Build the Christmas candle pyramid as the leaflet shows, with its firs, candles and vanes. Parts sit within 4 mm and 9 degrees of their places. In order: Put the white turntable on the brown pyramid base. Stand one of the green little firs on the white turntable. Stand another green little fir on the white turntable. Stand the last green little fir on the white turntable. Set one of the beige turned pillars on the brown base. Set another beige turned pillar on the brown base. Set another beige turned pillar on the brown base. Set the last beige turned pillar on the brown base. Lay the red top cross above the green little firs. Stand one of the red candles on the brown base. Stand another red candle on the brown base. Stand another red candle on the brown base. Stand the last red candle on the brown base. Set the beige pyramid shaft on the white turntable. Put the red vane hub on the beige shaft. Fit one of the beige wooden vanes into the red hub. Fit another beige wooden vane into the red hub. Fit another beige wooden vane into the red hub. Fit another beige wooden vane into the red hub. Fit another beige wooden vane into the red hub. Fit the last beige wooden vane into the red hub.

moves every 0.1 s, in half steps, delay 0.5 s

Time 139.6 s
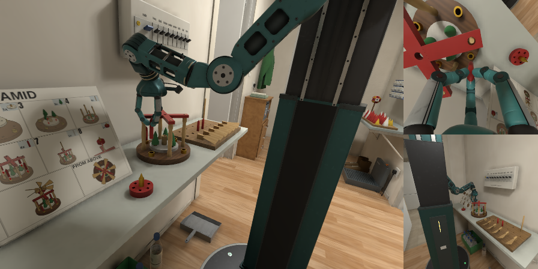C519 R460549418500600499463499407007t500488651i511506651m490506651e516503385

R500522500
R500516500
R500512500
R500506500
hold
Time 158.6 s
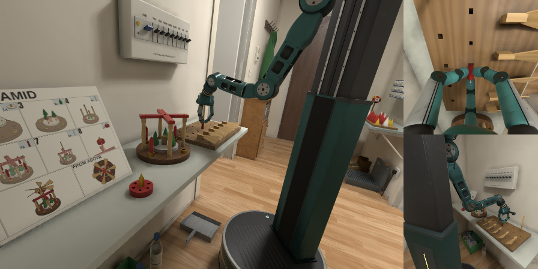C519 R509570521500600500554500416010t500487652i511507652m489507652e572515467

Rt500519489m523486483
R500496500i477486483
R500482500m522486484
R500466500i477486484
R498450496
R497440488500498500500
R494432466500494500500
R492430440500488500500t500518490i478487484m521487485
R488440418499484498500
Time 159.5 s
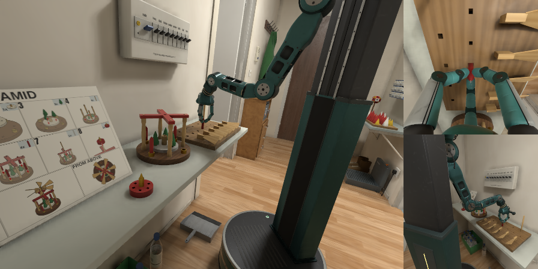C519 R509569521500600500554500416008t500488651i510506652m490506651e572515467

R486454403499482498500
R485466395499480498500
R483472392497478499500i478486485m521487485
R483476392497478499500i479486485m521487485
R483478392497478499500i479486485m521486485
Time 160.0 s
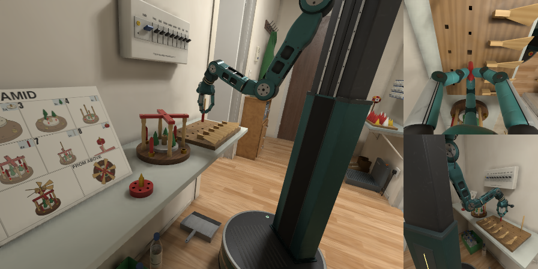C519 R508553514499600501557501418008t500488651i510506652m490506651e572515466

R483478390497478499500i479486485m521486485
R483478390497480499500i479486485m521486485
R482478392499480498500i479486485m521486485
R482480392499478498500i479486485m520486485
R478482394497478499500i479486485m520486485
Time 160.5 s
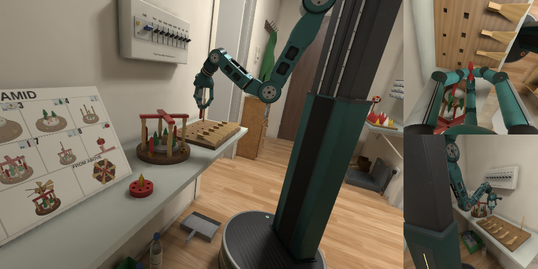C519 R504543488500600501571501430008t500488651i510506652m490506651e573516458

R475486397498480501500i479486485m520486485
R469492404498480501500i479486485m520486485
R466504412498482501500i479486485m520486485
R467526429498484501500i479486485m520486485
R472548447499488503500i479486485m520486485
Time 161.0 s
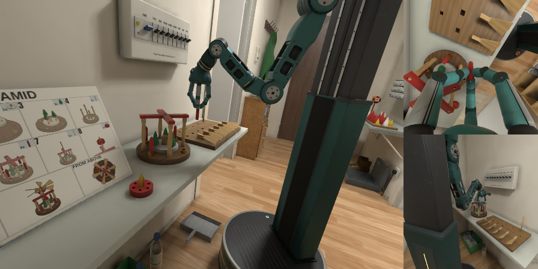C519 R499538459501600501583500445008t500488651i511506652m490506651e569515450

R484556468i479486485m520486485
R494550485i479486485m520486486
R499530498498498501500i479486485m520486486
R501512502i479486485m520486485
Ri479486485m520486485
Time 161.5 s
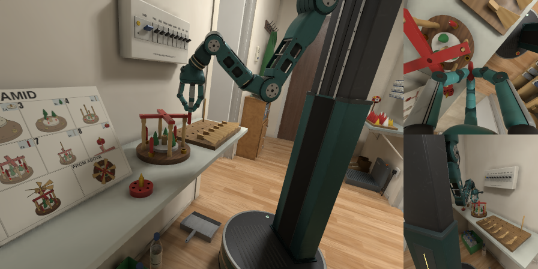C519 R491538435501600501592500460008t500488651i511506652m490506651e563513442

Ri479486485m520486485
R500502500i479486485m520486485
R500516500i479486485m520486485
R501532502i479486485m520486485
R501540502i480486485m520486485
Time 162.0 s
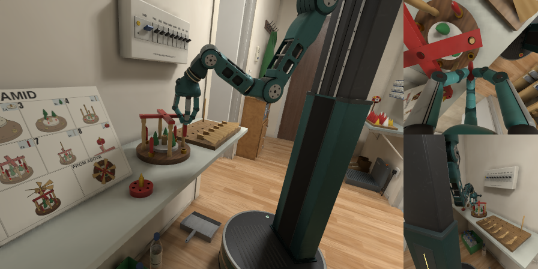C519 R489548431500600500593500463008t500488651i511506652m490506651e565513442

R500538500i480486485m520486485
R500538500i480486485m520486485
R500538500i479486485m520485485
R500530500i479486485m520485485
R500520500i480486485m520485485
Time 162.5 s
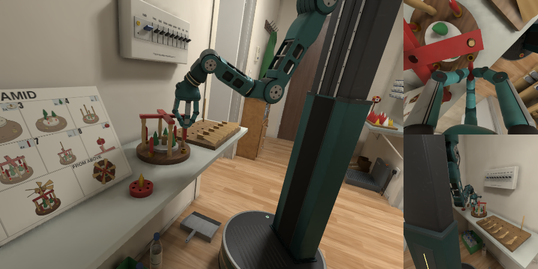C519 R489551431500600500593500463008t500488651i511506652m490506651e566514442

R500514500i480486485m520485485
R500512500i480486485m520485486
R500508500i480485485m520485486
Ri480485485m520485485
Ri480485485m520485485
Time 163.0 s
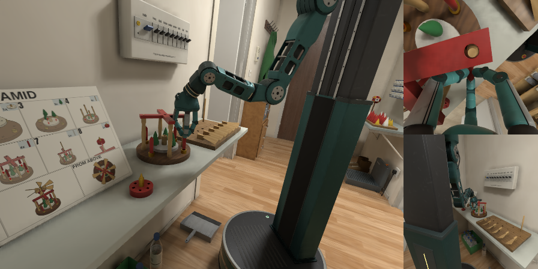C519 R489561431500600500593500463008t500488651i511506652m490506651e568515443

Ri480486486m519485486
R500500500t500514493i485489490m515488490
R500508500t500505498i495496497m505496497
R500514500t500499500i501500500m499500500
Rt500499500
Rt500498500i501501500m499501500
Rt500498500i502501500m498501500
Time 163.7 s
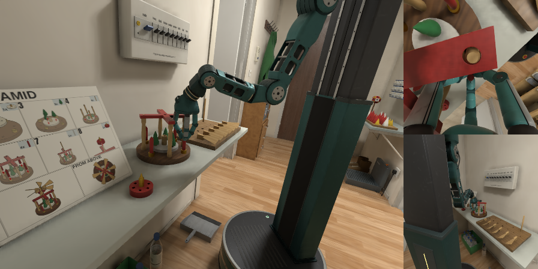C519 R489564431500600500593500463008t500488651i511506652m490506652e569515443

Rt500494500i506503500m495503500
Rt500490500i509505500m491505500
R500498500t500492500
R500482500
R503462501
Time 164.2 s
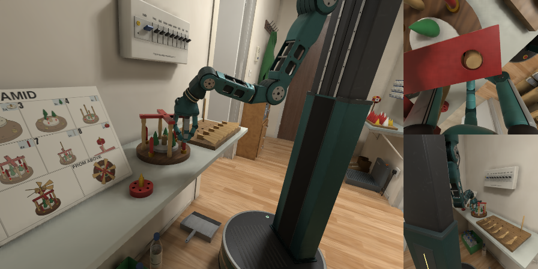C519 R489565431500600500593500463012t500485652i512507652m488507652e569515443

R505452502501498502500
R511450504
R519444509503498501500
R524438520
R528442534502502499500
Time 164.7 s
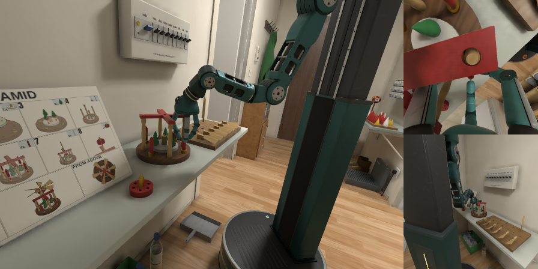C519 R489563431500600500593500463033t500475652i521512652m479512652e569515443

R527450547500506500500
R523462553500510500500
R518472557500512500500
R517476569502514499500
R514478583502516499500
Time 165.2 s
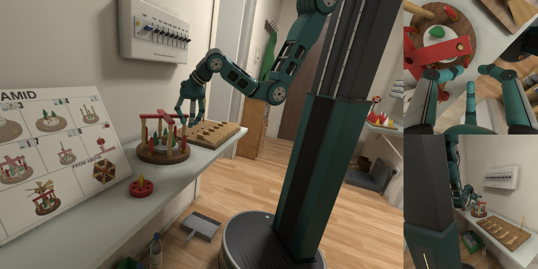C519 R494548434498600501593502464033t500475652i522513652m478512652e570515443

R514482598500520500500
R512486608499524498500
R513488614499524498500
R510486613500524500500
R510486613502524499500
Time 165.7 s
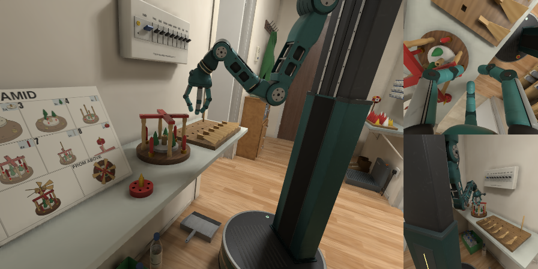C519 R499539450498600501589503455033t500475652i522513652m478512652e572516447

R510488613502524499500
R512488613500524500500
R512488613500524500500
R511486615502524499500
R510486613502524499500
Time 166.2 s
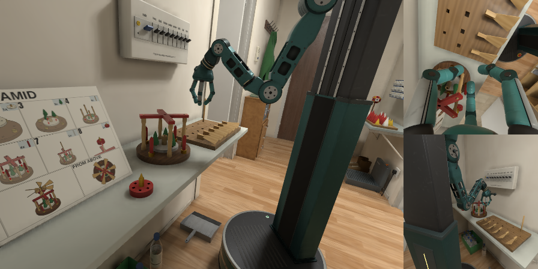C519 R503536478498600500578502437033t500475652i522513652m478512652e571516455

R510488613502524499500
R510488613502524499500
R510488613502524499500
R510488613500524500500
R512494613500524500500
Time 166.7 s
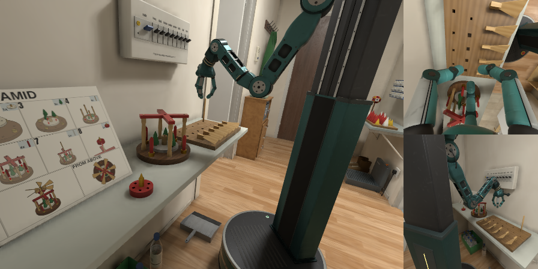C519 R506532508499600500562501422033t500475652i522513652m478512652e565513466

R512500613502524499500
R509516601503522501500
R508530584503518501500
R504542550
R501544523503504501500
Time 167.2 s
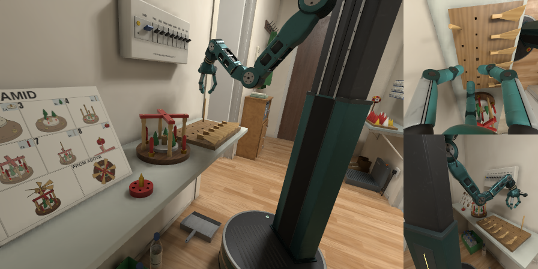C519 R509529538500600500544500410033t500475652i522513652m478512652e560505482

R500530504
R499512498
hold
hold
R500520500t500502500i498499500m502499500
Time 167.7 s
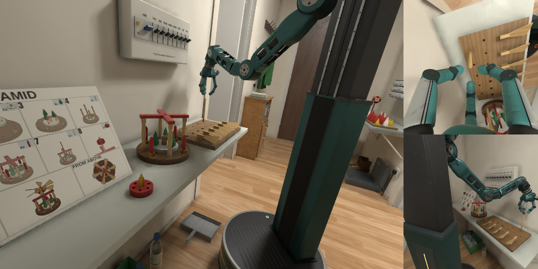C519 R511536559500600500530500405033t500475652i522513652m478512652e558497495

R500540500t500504500i496498500m504498500
R499552498499502498500
R499548498t500504500i496498500m504498500
R500544500500500500500t500504500i496498500m504498500
R500538500t500504500i496498500m504498500
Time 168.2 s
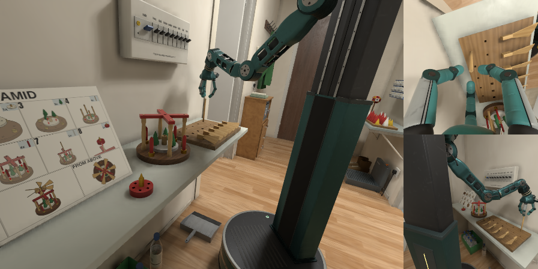C519 R511539560499600501530501405033t500475652i522513652m478512652e558498494

R500524500t500504500i496498500m504498500
Rt500504500i496498500m504498500
Rt500504500i496498500m504498500
Rt500504500i496497500m504498500
Rt500504500i496498500m504498500
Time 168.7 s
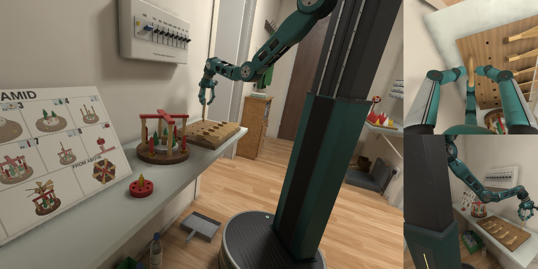C519 R511551560500600500529500404021t500481652i516510652m484509652e559499493

Rt500502499i496498498m504498498
Rt500511494i485491490m515491490
Rt500518489i476486482m524486482
Rt500519489i476486482
R500496500t500519489i476486482m524486482
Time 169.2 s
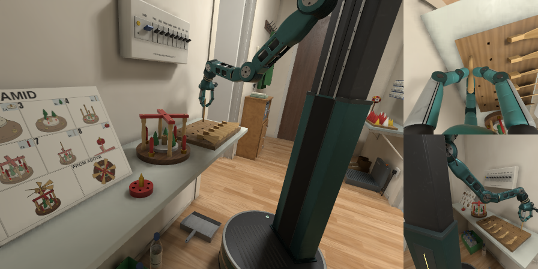C519 R511553559500600500529500404009t500487652i511506653m489506652e559499493

R500482500t500519488i475486481m524486481
R500464500
R498452494i476486481
R495446485500498500500
R487442460500494500500t500520488i475485480m525486481
R480440434500490500500
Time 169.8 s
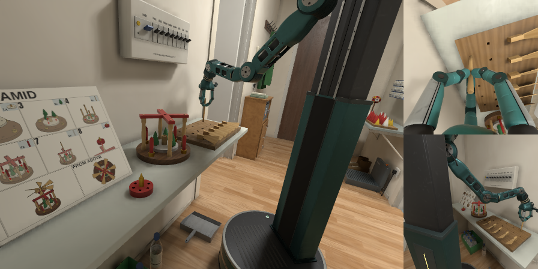C519 R511553559500600500529500404004t500490651i509505651m491505651e559499493

R473446412500486500500
R470454402499484503500
R468462396498484501500
R468464396500484500500
R465466395500484500500
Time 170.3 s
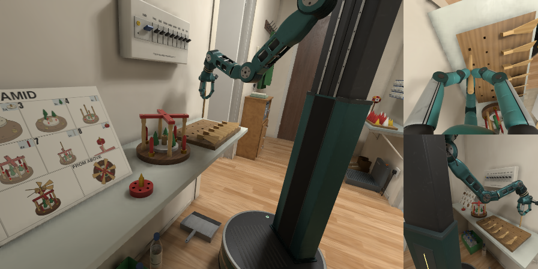C519 R509539554500600501532501405004t500490651i509505651m491505651e558500491

R465468395498486501500
R464468396498484501500
R464466396500484500500
R462466397499484498500
R460464398499484498500
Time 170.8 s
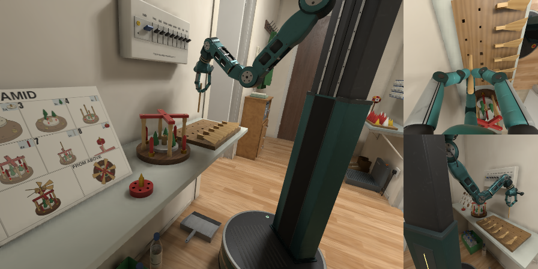C519 R501528528498600502545502410004t500490651i509505651m491505651e556504480

R460464398500484500500
R461466399500484500500
R461466399498484501500
R462466399498484501500
R461464399500484500500
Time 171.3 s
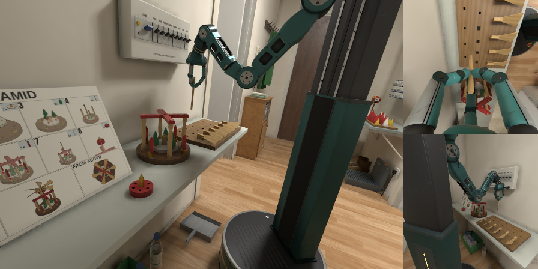C519 R491519501498600502557503418004t500490651i509505651m491505651e551505469

R458464398499486498500
R460466398499488498500
R462468399499488498500
R463472400497492499500
R468482407497496497500
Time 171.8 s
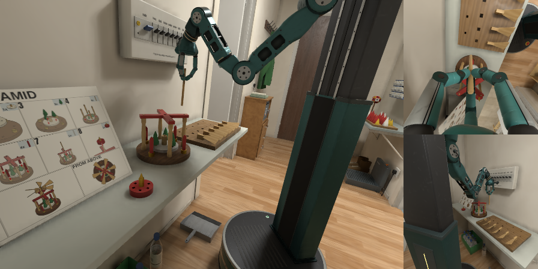C519 R481510475497600502568503427004t500490651i509505651m491505651e542500457

R478510429
R488536453497502499500
R495546478
R498540494
R501524502
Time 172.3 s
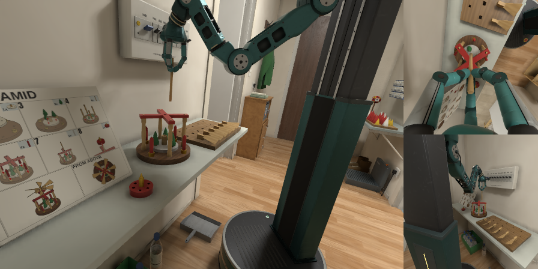C519 R470502448499600501575501434004t500490651i509505651m491505651e532491444

R501508502
R500500500i476485481m524485481
hold
R500502500
R499510498
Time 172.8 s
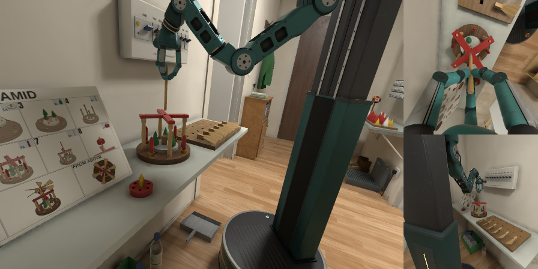C519 R468510439500600500574499433004t500490651i509505651m491505651e533491438

R501520497502500499500
R501524497
R501526497
R499534498
R500546500
R500554500
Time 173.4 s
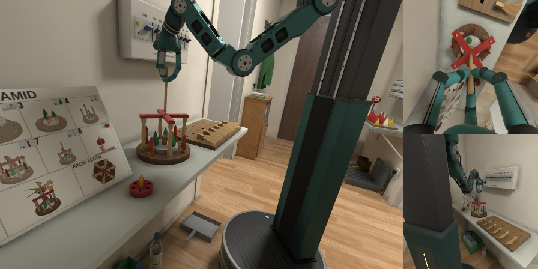C519 R468512439500600499574500433004t500490651i509505651m491505651e534492438

R500558500
R500558500
R500556500
R500544500
R500528500
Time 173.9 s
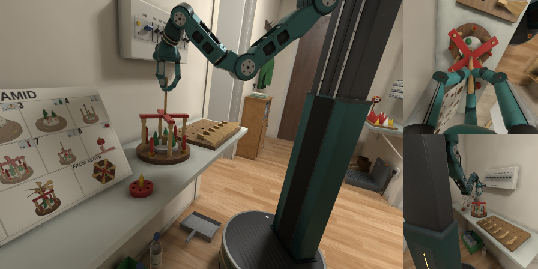C519 R468522439501600500574500433004t500490651i509505651m491505651e537495439

R500518500
R502514499
R500508500
R500504500
Rt500520487i476485481m524485481
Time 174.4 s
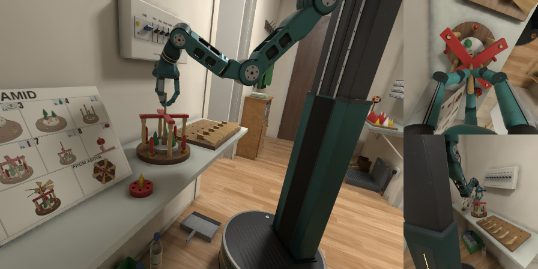C519 R468535439500600500574500433004t500490651i509505651m491505651e541499439

Ri476485481m524485481
R500500500t500515491i481488487m519488487
R500510500t500505497i493496496m507496496
R500520500t500499500i501500500m499500500
R500516500t500499500
R500506500t500499500i501501500m499501500
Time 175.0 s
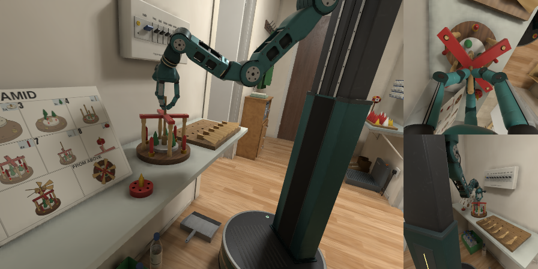C519 R468538439500600500574500433004t500490651i509505651m491505651e543500440

Rt500498500i502501500m498501500
Rt500494500i506503500m495503500
Rt500487500i512507500m489507500
R500496500t500483501i515509501m485509501
R500482500t500481501i517510501m483510501
R500466500t500481501i517510501m483510501
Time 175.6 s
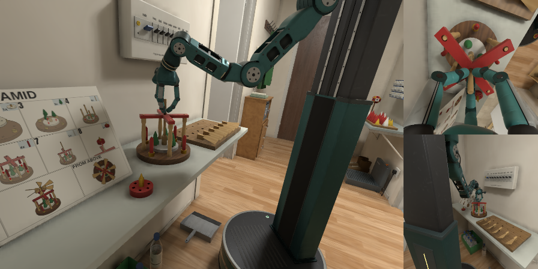C519 R468540439500600500574500433009t500487651i511506652m489506652e543501440

R500454500t500482500i517510500m483510500
R499446498500498500500t500482500i516509500m483510500
R498434490500494500500t500485500i514508500m485509500
R498426475500488500500
R495436452500474500500
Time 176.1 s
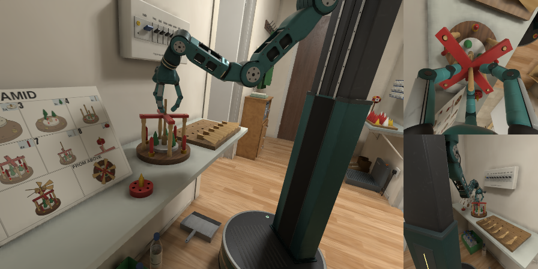C519 R468538439500600500574500433048t500467652i528516653m473516652e543501440

R493460429499462498500
R491488410499450498500
R489508400500446500500
R488522396500444500500
R488526398500444500500
